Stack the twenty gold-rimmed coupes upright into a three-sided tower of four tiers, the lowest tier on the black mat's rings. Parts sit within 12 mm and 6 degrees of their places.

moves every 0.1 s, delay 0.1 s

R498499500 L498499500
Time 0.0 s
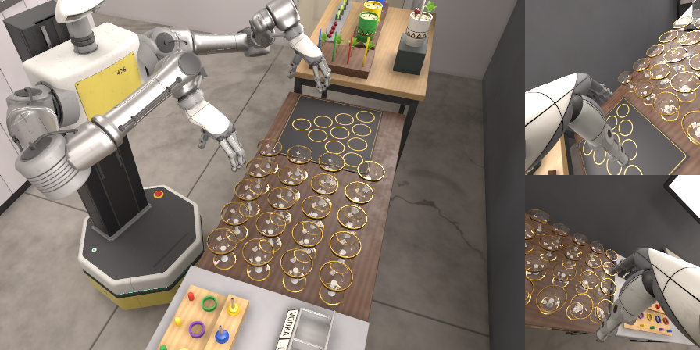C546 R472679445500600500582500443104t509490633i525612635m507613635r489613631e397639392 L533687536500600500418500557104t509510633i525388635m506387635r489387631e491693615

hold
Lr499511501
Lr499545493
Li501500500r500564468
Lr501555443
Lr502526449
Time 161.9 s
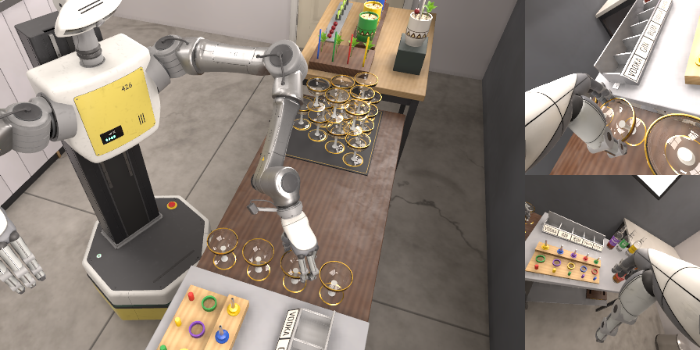C546 R388660354500600500572500430104t509490633i525612635m507613635r489613631e288636388 L520736398500600500448500586080t511496634i526400636m507400635r489456569e515649503

L501484502t500488500r500500497
L502468505t500488500r500500497
L503455510t500487500i500505501m500506500r500499497
L505448517t500487500r500499497e497464518
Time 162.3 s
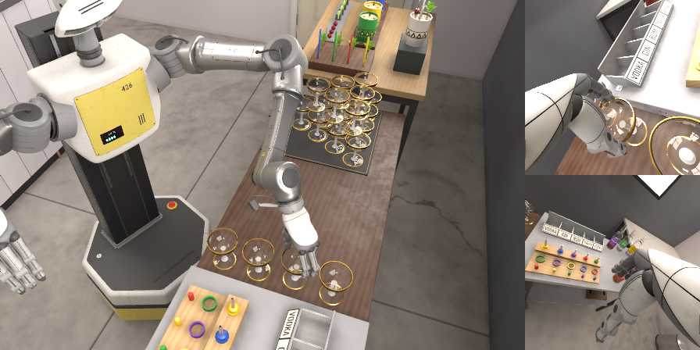C546 R388660354500600500572500430104t509490633i525612635m507613635r489613631e288636388 L521730399500600500448500585079t511496634i526402635m507401635r489456565e514644504

L508449524t500487500r500499497
L511453531t500488500
L514458536t500488500i499506500r500499498
L516462541t500488500e499477540
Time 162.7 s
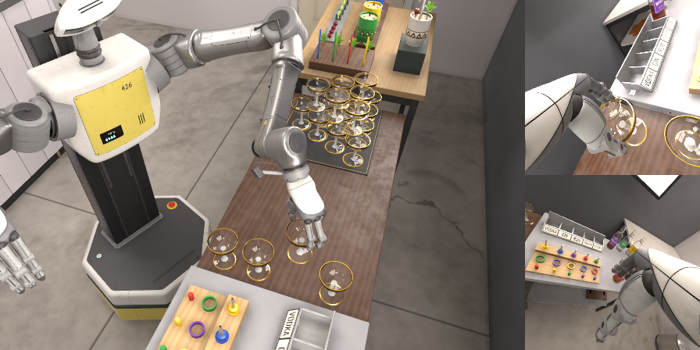C546 R388660354501600500572500430104t509490633i525612635m507613635r489613631e288636389 L524709408500600499448501585079t511496634i526401636m507400636r489455562e514630516

L517466544t500488500r500498499e498480542
L517470547501500500500t500488500e499485544
L518474549t500488500e499490546
L519478551t499488500e498494547
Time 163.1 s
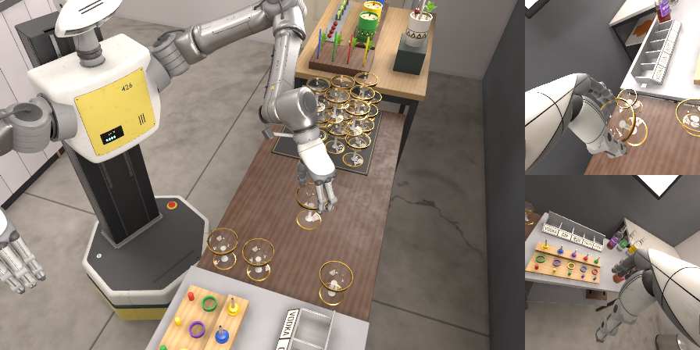C546 R388660354501600500572500430104t509490633i525612635m507613635r489613631e288636388 L531695425500600499448501586079t511496634i526401636m507400636r489453560e513622535

L520482552t499488500e496497547
L520484553t499488500e495500546
L520485553t499488500e493503546
L520487553t499488500e492505544
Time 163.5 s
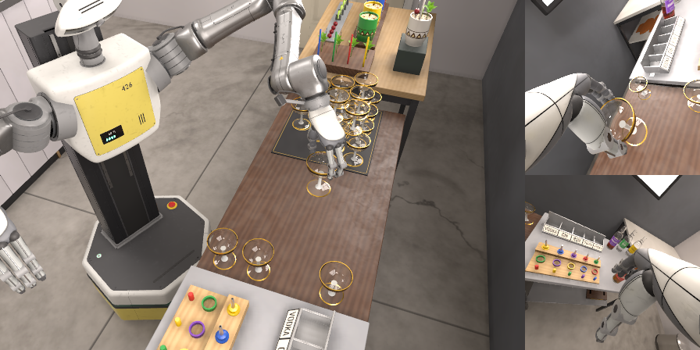C546 R388660355501600500572500430104t509490633i525612635m507613635r489613631e288636388 L538687447500600499448501586079t511496634i526401636m507400636r489453560e511620556

L520489554t499488500e491507543
L520490554t499488500e490509541
L521491554t499488500e489511539
L520493554t499488500e488512537
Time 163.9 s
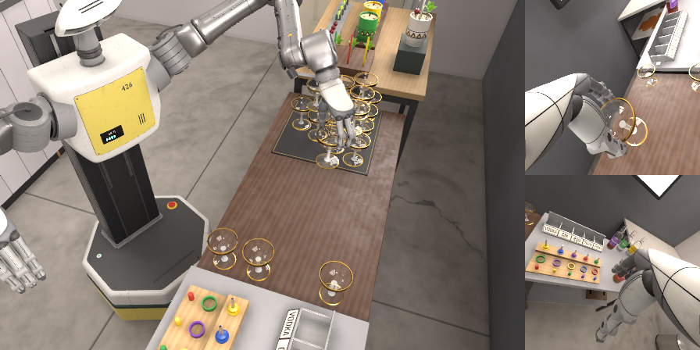C546 R388660355501600500572500431104t509490633i525612635m507613635r489613631e288636388 L547682469500600499448501586079t511496634i526401636m507400636r489453560e507623576

L520494554t499488500
L520494553t499488500
L520494553t499488500
L520494553t499488500
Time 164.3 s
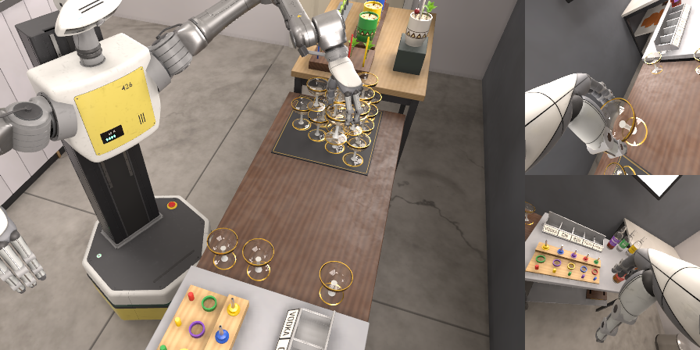C546 R388660355500600500572500430104t509490633i525612635m507613635r489613631e288636388 L555680491500600500448501586079t511496634i526401636m507400636r489453560e501629592

L520495553t499488500
L519495553t499488500
L519495553t499488500
L519495553t499488500
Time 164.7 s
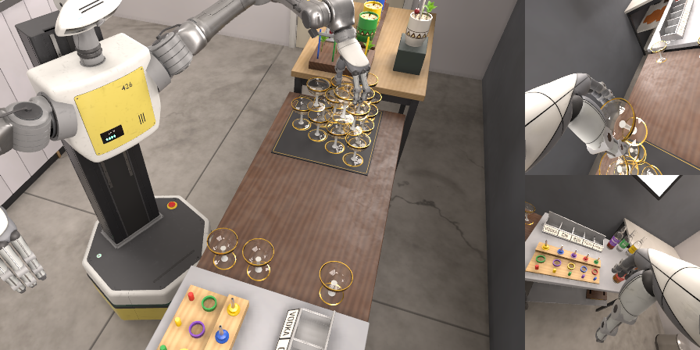C546 R388660355500600500572500430104t509490633i525612635m507613635r489613631e289636388 L563678514500600500448500586079t511496634i526401636m507400636r489453560e495635603

L519496552t499488500
L519496553t499488500
L519496553t499488500
L519498553t499488500
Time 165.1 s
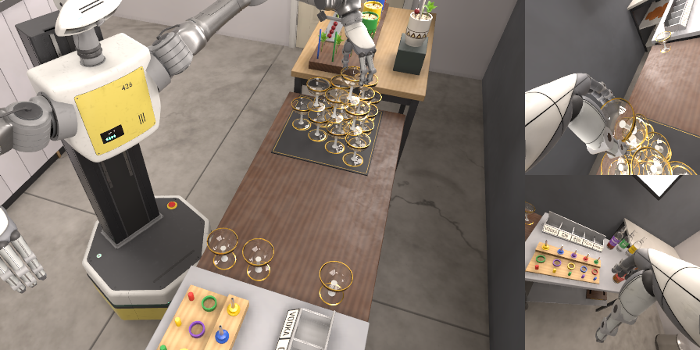C546 R388660355500600500572500430104t509490633i525612635m507613635r489613631e289636388 L572677536500600500448500586079t511496634i526401636m507400636r489453560e490639609

L519499552t499488500e500504502
L518501550t499488500e502504500
L517503545t499488500
L512507532t499488500
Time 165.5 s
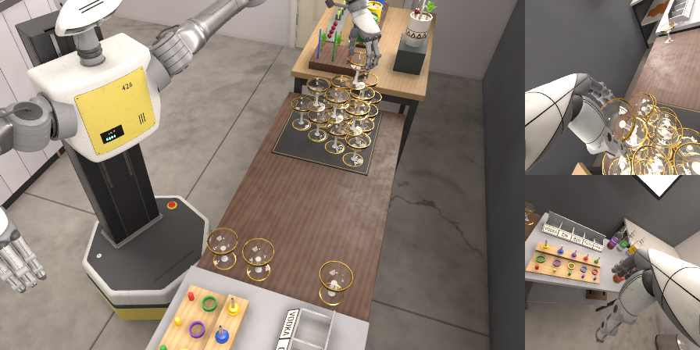C546 R388660355500600500572500430104t509490633i525612635m507613635r489613631e289636388 L580677558500600499448500586079t511496634i526401636m507400636r489453560e489641611

L506507518t499488500
L502504508t499488500
Lt499488500
Lt499488500
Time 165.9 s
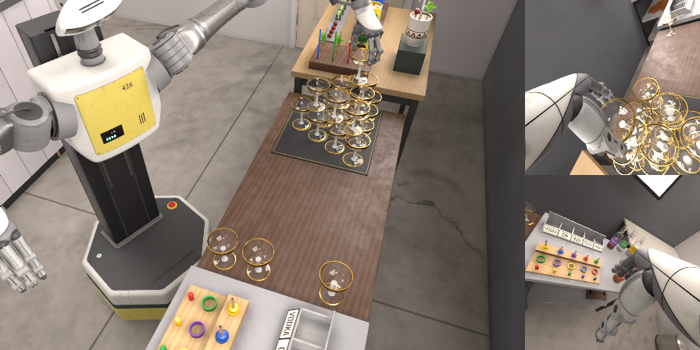C546 R388660355500600500572500430104t509490633i525612635m507613635r489613631e289636388 L584680568500600500448500586079t511496634i526401636m507400636r489453560e489641611

Lt498488500
Lt498488500
Lt498488500
L497498499t498488500
Lt498488500
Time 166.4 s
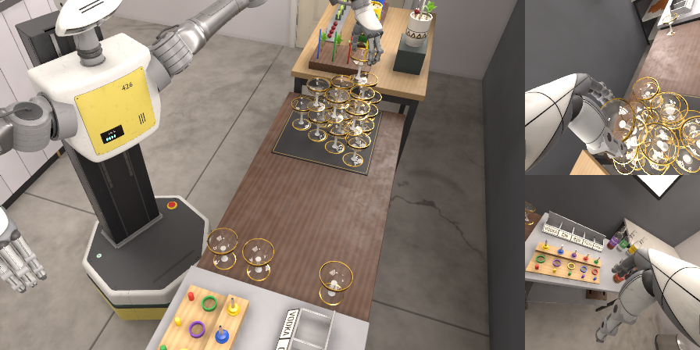C546 R388660355500600500572500430104t509490633i525612635m507613635r489613631e289636388 L584680568500600500448500586079t511496634i526401636m507400636r489453560e489641611

Lt498488500
Lt498488500
Lt498488500
Lt498488500
L498500500500500499500t498488500
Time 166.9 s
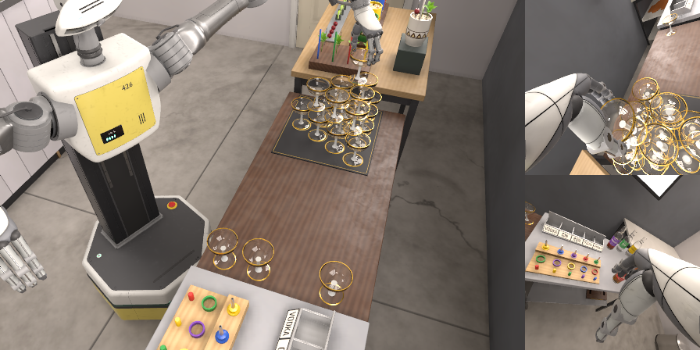C546 R388660355500600500572500430104t509490633i525612635m507613635r489613631e289636388 L583680567500600500448500585079t511496634i526401636m507400636r489453560e489641611

L498505499500500498500t498488500
L498508500500501498500t498488500
L498508500500500498500t498488500
L498507501t499494500i500503500m500503500
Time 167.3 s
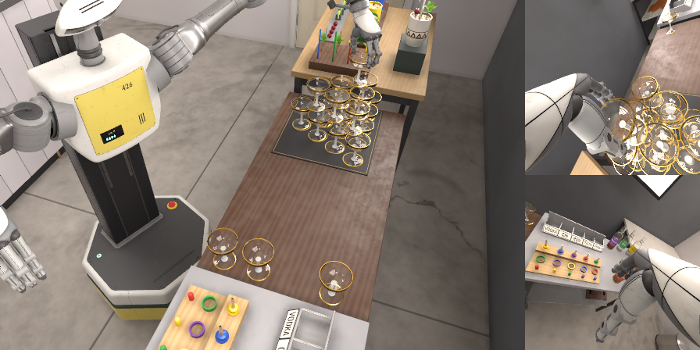C546 R388660355500600500572500430104t509490633i525612635m507613635r489613631e289636388 L583683567502600500449501586079t511496634i526401636m507400636r489453560e488642612

L499504501t500501500i500501500m500501500
L499502500i500499500m500499500
hold
Lt500500501i500498500m500498500
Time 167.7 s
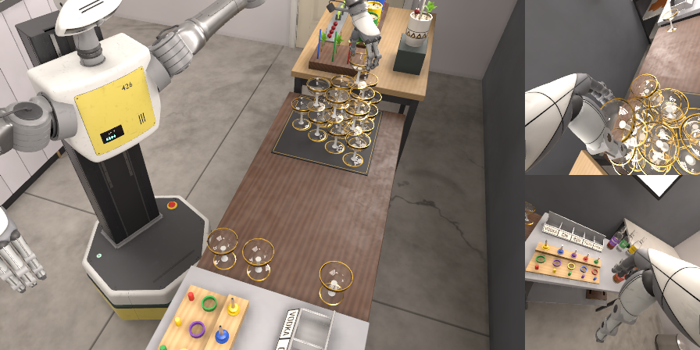C546 R388660355500600500572500430104t509490633i525612635m507613635r489613631e289636388 L583685567503600500448501586082t511498634i526401635m507400636r489453560e488642613

Lt500501500i500498500m500498500
Lt499505500i500495500m500495500
L499498501t499505500i500495500r500502505
L499491501500501501500
L499483500500501503500r500501506
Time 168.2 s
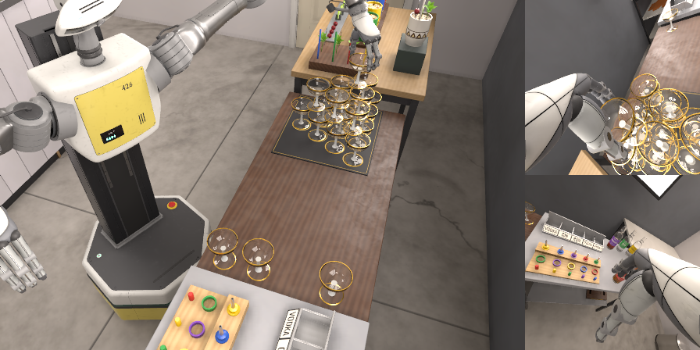C546 R388660355500600500572500430104t509490633i525612635m507613635r489613631e289636388 L583684567503600500448501586092t510503634i526395636m507395636r489454563e488643613

L496476495t499504500i500496500m499496500r500501506
L492472488r500501505
L484479474m500496500r500501504
L477491461r500501502
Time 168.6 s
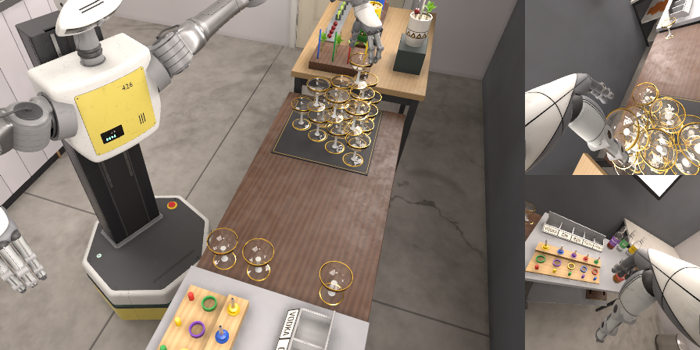C546 R388660355500600500572500430104t509490633i525612635m507613635r489613631e289636388 L582675564500600500449500586100t509507634i526391635m507391636r489456570e489641611

L473503454
L471511453
L470515453e498505503
L470515453
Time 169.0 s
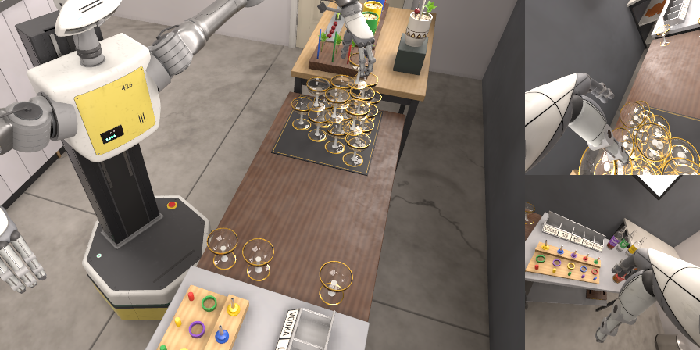C546 R388660355500600500572500430104t509490633i525612635m507613635r489613631e289636388 L571677545500600501449499586101t509508634i526390635m507390636r489457571e487642613

L470514453
L469515454
L469515454
L469515455
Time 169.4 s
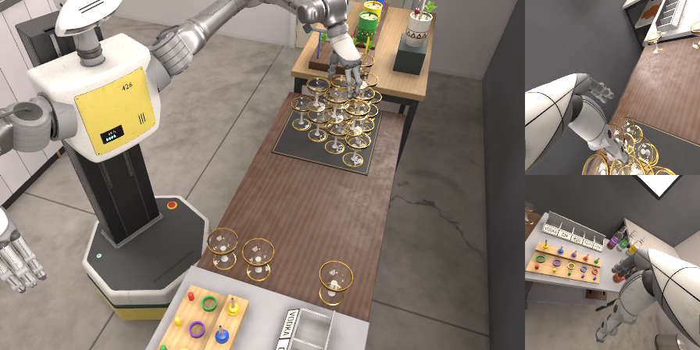C546 R388660355500600500572500430104t509490633i525612635m507613635r489613631e289636388 L558684525500600501449499586101t509508634i526391635m507390636r489457571e488642612

L468515455
L468515455
L467515456
L467515456
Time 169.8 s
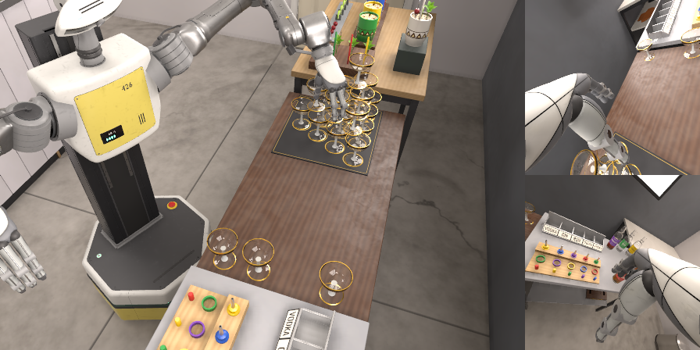C546 R388660355500600500572500430104t509490633i525612635m507613635r489613631e289636388 L545690505500600501449499586101t509508634i526391635m507390636r489457571e493638607

L467515457e518487473
L466516457
L466514457
L465515457
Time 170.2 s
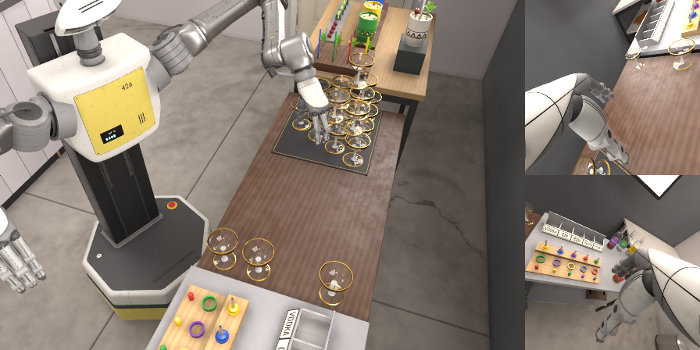C546 R388660355500600500572500430104t509490633i525612635m507613635r489613631e289636388 L532697486500600501449499586101t509508634i526391635m507390636r489457571e500633596

L465515458
L465516459e520492454
L465515459e518493450
L464514459e517497446
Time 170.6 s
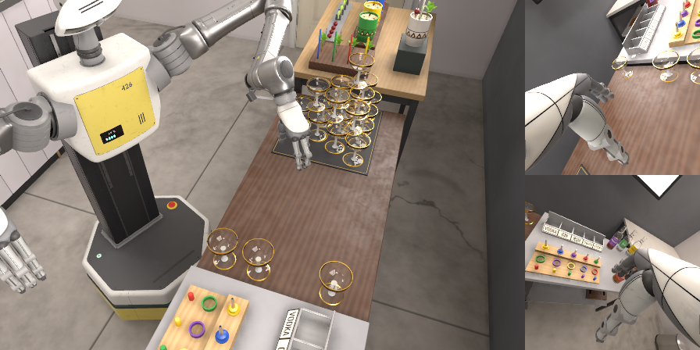C546 R388660355500600500572500430104t509490633i525612635m507613635r489613631e289636388 L517704468500600501449499586101t509508634i526391635m507390636r489457571e509630578

L464515459e516501444
L464515460e514504443
L463516460e511505441
L462515460e506506438
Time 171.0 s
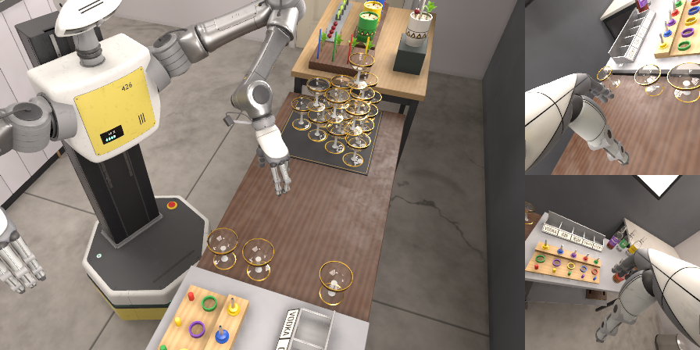C546 R388660354500600500572500430104t509490633i525612635m507613635r489613631e289636388 L502711450500600501449499586101t509508634i526391635m507390636r489457571e516629555

L462515461e502508438
L462514461e498510438
L462515462e494512438
L462515463e490512440
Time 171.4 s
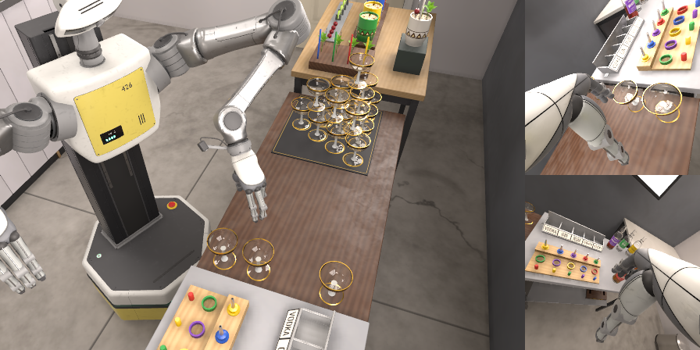C546 R388660354500600500572500430104t509490633i525612635m507613635r489613631e289636388 L486717432500600501449499586101t509508634i526391635m507390636r489457571e517632529

L463516465e487515443
L466517468e486514450
L476516478e489515464
L488514490
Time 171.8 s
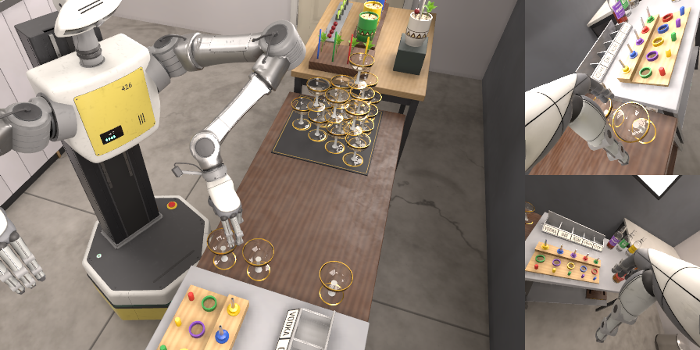C546 R388660354500600500572500430104t509490633i525612635m507613635r489613631e289636388 L471725417500600501449499586101t509508634i526391635m507390636r489457571e512637505

L496508498
hold
hold
hold
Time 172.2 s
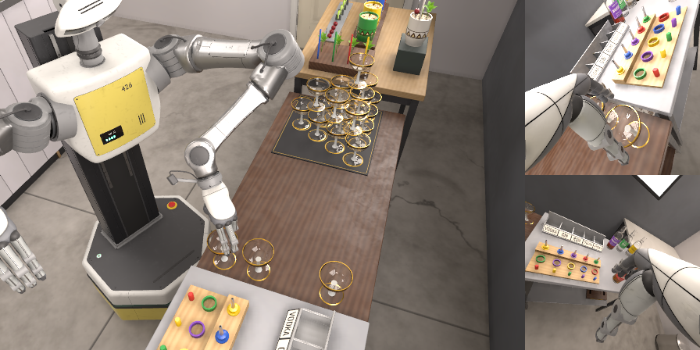C546 R388660355500600500572500431104t509490633i525612635m507613635r489613631e289636388 L470728416500600500449500586101t509508634i526391635m507390636r489457571e511641500

hold
hold
hold
L502500503
hold
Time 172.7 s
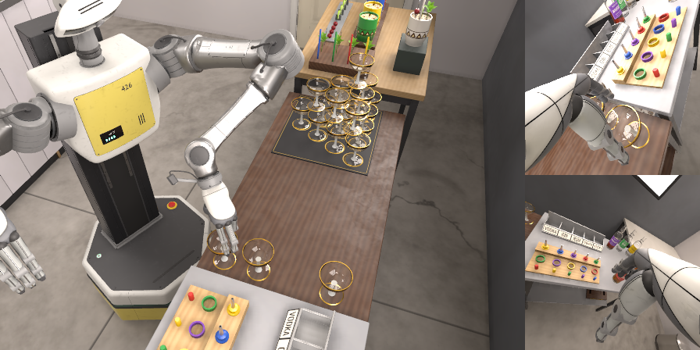C546 R388660354500600500572500430104t509490633i525612635m507613635r489613631e289636388 L470728416500600500449500586101t509508634i526391635m507390636r489457571e511641500

hold
hold
L499505500
L499511500499499500500t500498500i500502500m500501500
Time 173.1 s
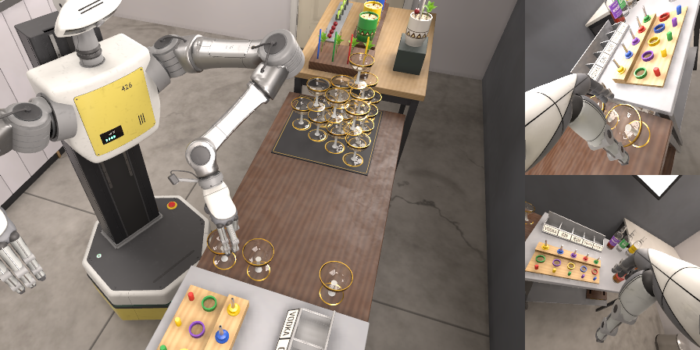C546 R388660354500600500572500430104t509490633i525612635m507613635r489613631e289636388 L470728416500600500449500586101t509508634i526391635m507390636r489457571e511641500

L500515501t501495500i500505500m500505500
L500515501t501492500i500508500m500508500
L500511501t502491500i500510500m500510500
L500506501t502490500i500510500m500511500
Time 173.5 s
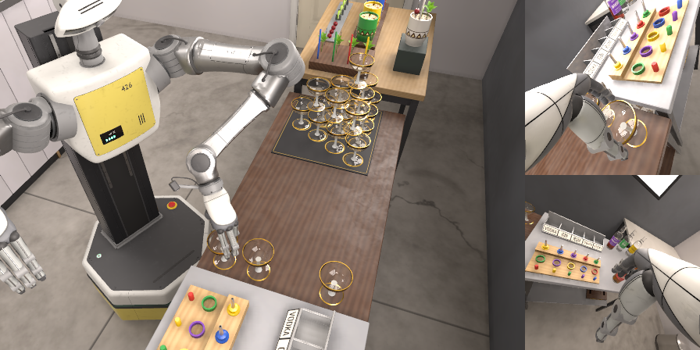C546 R388660354500600500572500430104t509490633i525612635m507613635r489613631e289636388 L470735416500600500448500585088t510501634i526398636m507396636r489457571e512646499

Lt500499500i499500500m500501500
Lt500495501i499499500m499500500r500500499
Lt500490501i499502501m500501500r500500497
Lt500487501i500505501m500504500
L500499501t500490501m500505500r500500497
